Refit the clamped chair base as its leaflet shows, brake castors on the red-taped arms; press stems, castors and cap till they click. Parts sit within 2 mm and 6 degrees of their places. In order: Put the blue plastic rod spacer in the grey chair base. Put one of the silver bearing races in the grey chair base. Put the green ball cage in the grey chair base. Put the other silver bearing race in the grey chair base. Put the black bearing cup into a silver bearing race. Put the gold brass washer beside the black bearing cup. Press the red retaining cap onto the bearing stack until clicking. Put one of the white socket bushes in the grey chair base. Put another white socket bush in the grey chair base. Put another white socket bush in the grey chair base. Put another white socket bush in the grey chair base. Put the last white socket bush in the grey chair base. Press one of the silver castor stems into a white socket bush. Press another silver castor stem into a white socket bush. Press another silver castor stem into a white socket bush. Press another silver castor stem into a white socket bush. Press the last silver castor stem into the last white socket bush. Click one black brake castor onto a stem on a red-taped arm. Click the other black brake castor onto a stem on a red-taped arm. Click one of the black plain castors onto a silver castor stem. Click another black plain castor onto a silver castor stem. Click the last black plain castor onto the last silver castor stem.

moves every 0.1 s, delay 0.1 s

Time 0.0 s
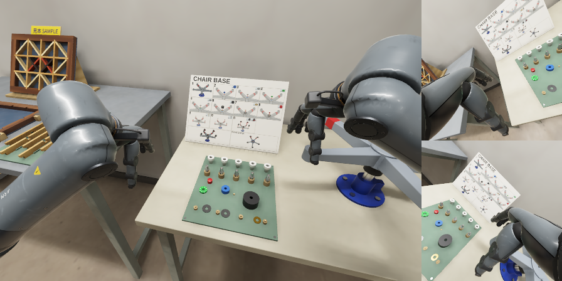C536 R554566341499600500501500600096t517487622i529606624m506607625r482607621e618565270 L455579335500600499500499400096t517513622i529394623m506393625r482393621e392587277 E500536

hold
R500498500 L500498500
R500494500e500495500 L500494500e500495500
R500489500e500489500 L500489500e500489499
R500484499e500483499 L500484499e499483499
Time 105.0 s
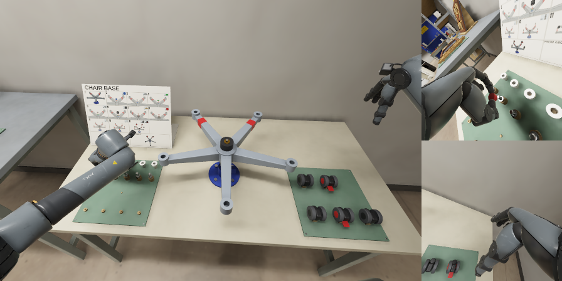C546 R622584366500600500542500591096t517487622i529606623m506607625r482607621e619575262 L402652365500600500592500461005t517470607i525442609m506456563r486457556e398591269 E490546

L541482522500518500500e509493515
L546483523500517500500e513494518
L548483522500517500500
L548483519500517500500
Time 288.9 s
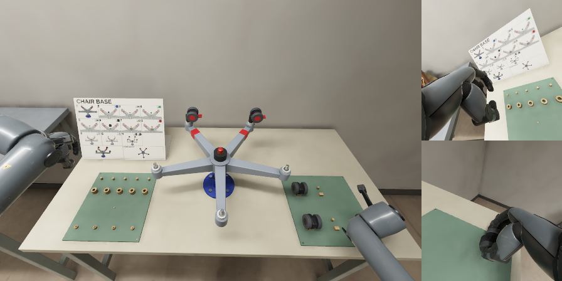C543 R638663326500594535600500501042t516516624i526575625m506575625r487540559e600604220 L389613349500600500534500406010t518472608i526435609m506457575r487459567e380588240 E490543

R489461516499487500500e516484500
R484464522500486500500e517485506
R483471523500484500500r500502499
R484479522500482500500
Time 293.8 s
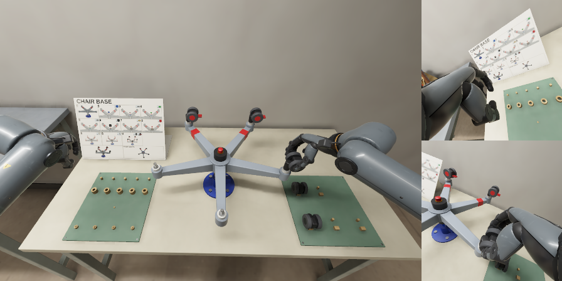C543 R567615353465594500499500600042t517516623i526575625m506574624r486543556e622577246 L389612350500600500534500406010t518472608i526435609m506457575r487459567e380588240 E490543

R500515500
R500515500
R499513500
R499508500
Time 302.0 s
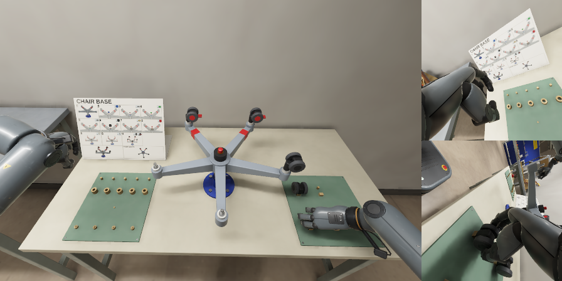C543 R591667327502586550400500503046t517514624i526577624m506577625r487540567e609594222 L389613350500600500534500406010t518472608i526435609m506457575r487459567e380588240 E490543

Rt500507500i500498500m500497499
Rt501522496i499491499m500491497r500500498
Rt503536491i499483497m500485495r500500497
Rt503538489i499482496m500483494
Rt504538488i498480495m500480493r500500497
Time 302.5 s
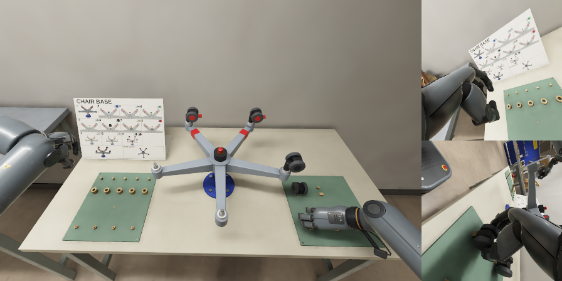C543 R591667327502587550400500503043t516517623i526576625m506576625r487540565e609594222 L389613350500600500534500406010t518472608i526435609m506457575r487459567e380588240 E490543

Rr500500497
R500495500
R500488500r500500497
R499478500500497500500
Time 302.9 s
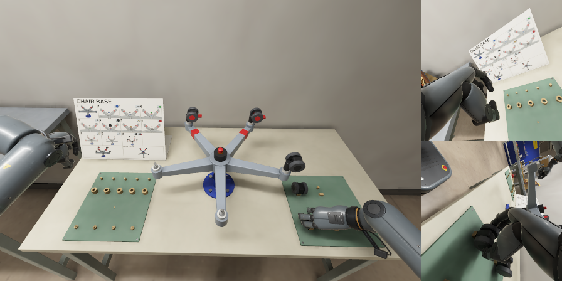C543 R591666327502587550400500503042t516517623i526576624m506576625r487540561e610593221 L389613349500600500534500406010t518472608i526435609m506457575r487459567e380588240 E490543

R497467501500493500500
R490460502499490500500r500501497
R483457503499489500500e512484507
R475457505500489500500e512485510
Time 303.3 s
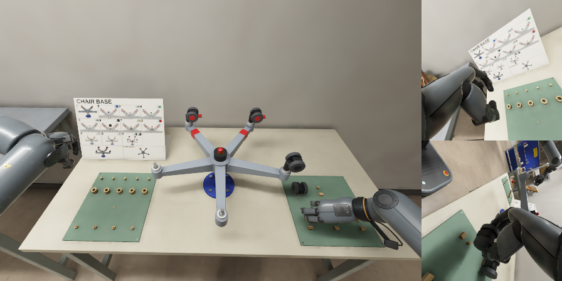C543 R587651327496587550400500492042t516517623i526576624m506576625r487541558e614587223 L389613350500600500534500406010t518472608i526435609m506457575r487459567e380588240 E490543

R469460506500490500500
R464464507500491500500t505537488r500502499
R461468508500491500500
R462473508500489501500
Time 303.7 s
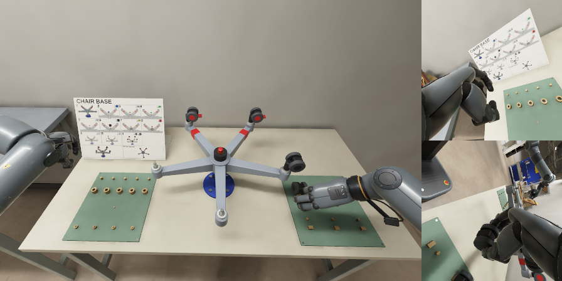C543 R573634330490587549403501477042t516517623i526576624m506576625r487542557e618583230 L389612350500600500534500406010t518472608i526435609m506457575r487459567e380588240 E490543

R466478507500486501500
R467482507500483501500
R465483508500482500500
R462483509500482500500
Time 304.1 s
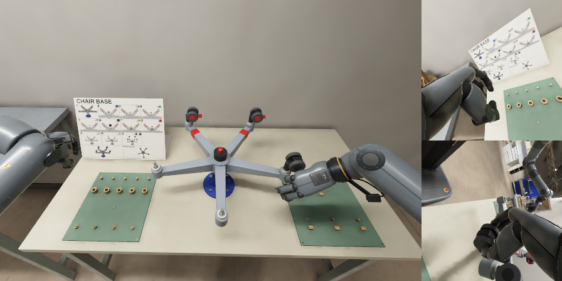C543 R557625333478587545410501456042t517517623i526576624m506576625r486543556e619583245 L389612350500600500534500406010t518472608i526435609m506457575r487459567e380588240 E490543

R458483509500482501500
R455483510500483501500
R453484510500484500500
R452485510500484500500
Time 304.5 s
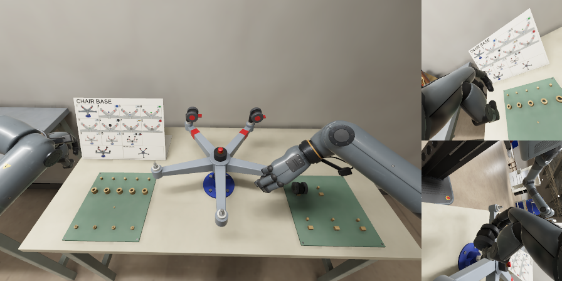C543 R538617337468587538425501434042t517517623i526576624m506576625r486543556e615583266 L389612350500600500534500406010t518472608i526435609m506457575r487459567e380588240 E490543

R451485511500486501500
R450486511500486501500
R450487511500485501500
R451487511500485501500
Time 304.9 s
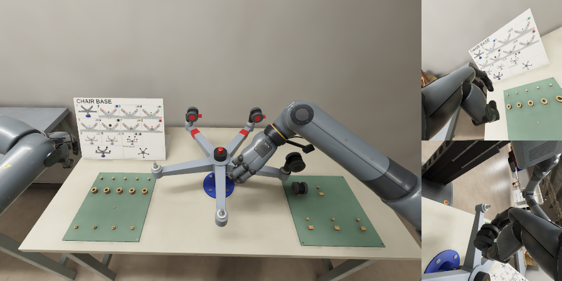C543 R516611342460587529442500419042t517517623i526576624m506576625r486543556e601586287 L389612349500600500534500406010t518472608i526435609m506457575r487459567e380588240 E490543

R452488511501484500500
R454489511501483500500
R457490510500483501500
R461491509500482501500
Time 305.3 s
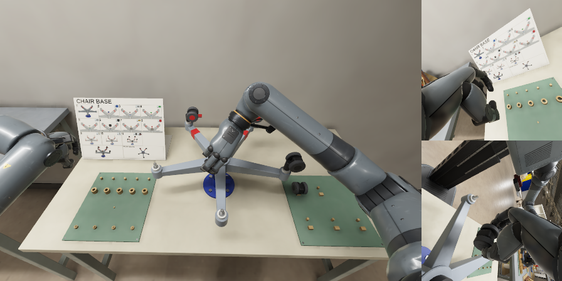C543 R495607346454587518464500407042t517517623i526576624m506576625r486543556e582585304 L389613349500600500534500406010t518472608i526435609m506457575r487459567e380588240 E490543

R465493508500482500500
R464494508501485500500
R460494509501489501500
R457495509500493500500
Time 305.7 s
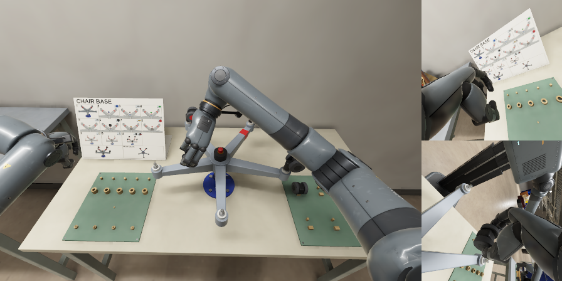C543 R478604349450587506489500401042t517517623i526576624m506576625r486543556e561579314 L389613349500600500534500406010t518472608i526435609m506457575r487459567e380588240 E490543

R455497509500496500500
R459501509501497500500
R468506507501496500500
R480509504501497501500
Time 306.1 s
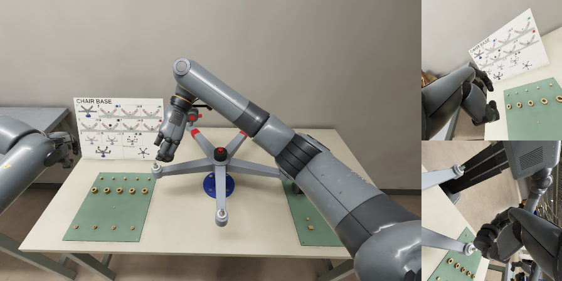C543 R460604353451587501497500400042t517517623i526576624m506576625r486543556e542572317 L389613349500600500534500406010t518472608i526435609m506457575r487459567e381588240 E490543

R492511502501499501500
R499509501
R501504500500500500500
R501501500
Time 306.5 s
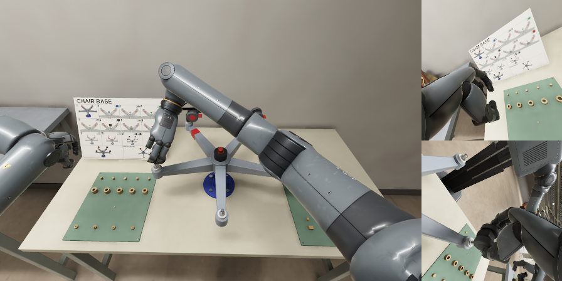C543 R456608354450587501499500400042t517517623i526576624m506576625r486543556e538572316 L389612350500600500534500406010t518472608i526435609m506457575r487459567e380588240 E490543

hold
hold
Rt506538488m500480494
hold
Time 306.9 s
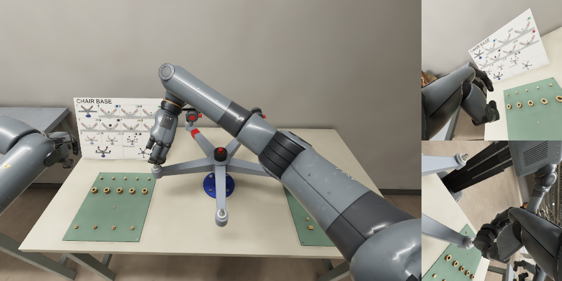C543 R456608354450587500499500400042t517517623i526576624m506576625r486543556e538572316 L389613350500600500534500406010t518472608i526435609m506457575r487459567e381588240 E490543

hold
hold
R499503500501500500500
R498506500
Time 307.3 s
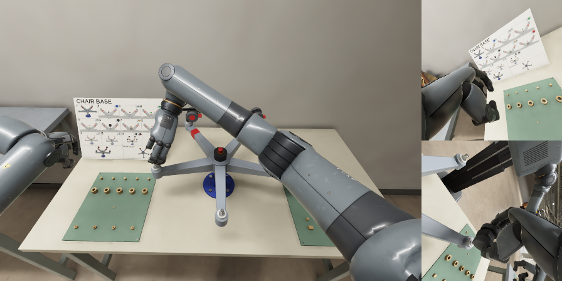C543 R456608354450587501499500400042t518517624i526576624m506575625r486543556e538572316 L389613350500600500534500406010t518472608i526435609m506457575r487459567e381588240 E490543

R499507500501500501500
R500507500
R500507500
R500507499t503538488m500481494
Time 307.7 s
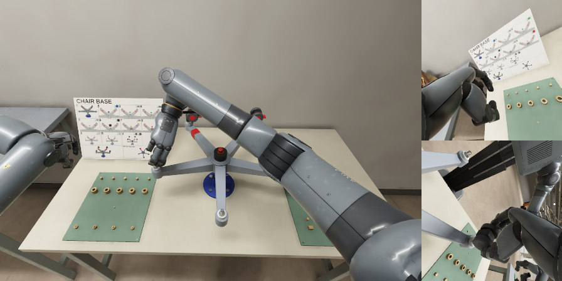C543 R456611354449586502499501400042t518517624i526576624m506575625r486543556e538574316 L389613350500600500534500406010t518472608i526435609m506457575r487459567e380588240 E490543

R500508499
R500509500
R500506500
hold
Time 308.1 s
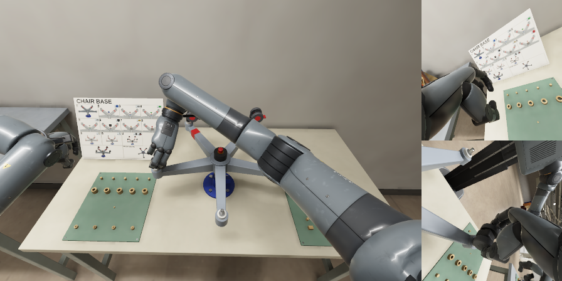C543 R456615354449586502499501400042t518517624i526576624m506576625r486543556e538575315 L389613350500600500534500406010t518472608i526435609m506457575r487459567e381588240 E490543

hold
R500504500
R500507500
R501511500e500500500
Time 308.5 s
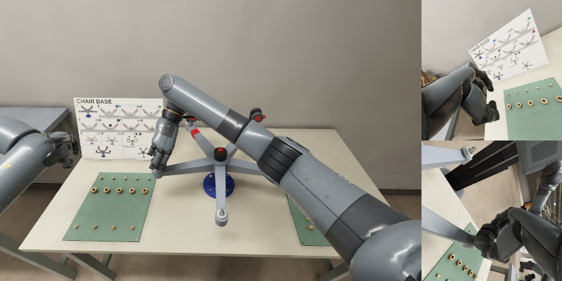C543 R455615354449586502499502400042t517517624i526576624m506576625r486543556e538575316 L389612350500600500534500406010t518472608i526435609m506457575r487459567e380588240 E490543

R500515500
R500515501
R500513501
R500508501
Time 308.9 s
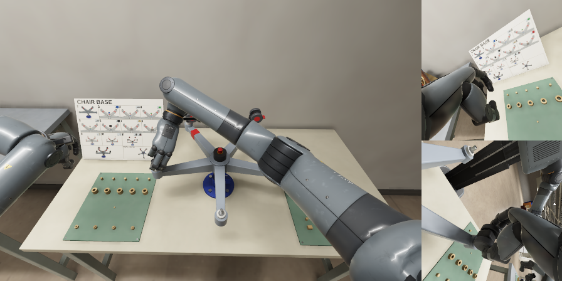C543 R455616355448586503499502400042t516516623i526575624m506575624r486543556e538575316 L389613350500600501534501406010t518472608i526435609m506457575r487459567e380588241 E490543

R500503501
R500499501
R500496501t504538488
R501496500
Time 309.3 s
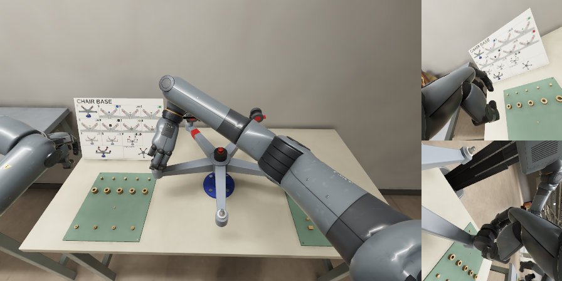C543 R456615354450586502499501400042t517516623i526575624m506576625r486543556e538575315 L389613349500600500534500406010t518472608i526435609m506457575r487459567e381588240 E490543

R501496500
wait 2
Rt501520496i499490498m500490497
Rt499500500i500499500m500499500
Rt500499500i500501500m500501500
Rt500498500i500501500m500501500
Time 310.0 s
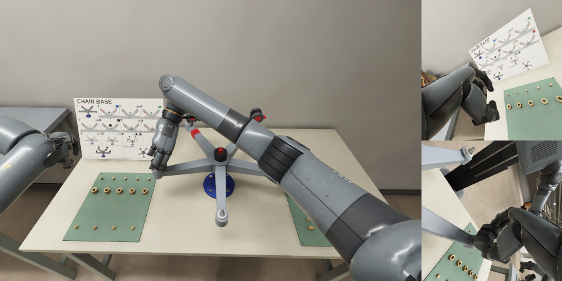C543 R456615354450586502499501400045t517515624i526577624m506577625r486543556e538575315 L389613349500600500534500406010t518472608i526435609m506457575r487459567e381588240 E490543

Rt500498500i500502500m500501500
R500499500t500498500i500502500m500502500
R500500500t500492499i501508500m500508499r500499504
Rt500492500i501510500m500510499r500499505
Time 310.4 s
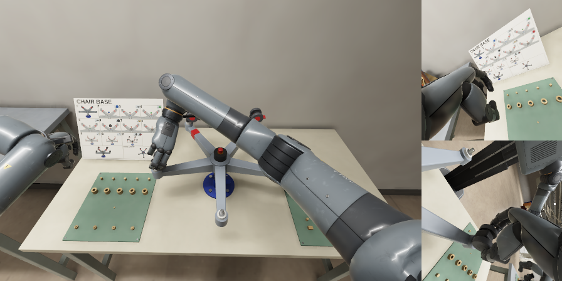C543 R456614354449586502499502400050t516513624i527579624m506579625r486543556e538574316 L389613350500600500534500406010t518472608i526435609m506457575r487459567e381588240 E490543

Ri501507500m500507499r500499505
Rt500498500i500502500r500499505
Rr500499505
Rr500499504
